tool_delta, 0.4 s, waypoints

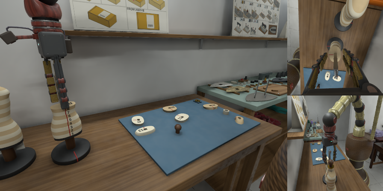R -241 159 407, 0 100 0, -64 -1 77, 58. Camera 355, 0 34 94, 100 -1 0

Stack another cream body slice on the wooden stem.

R489500394500500496500
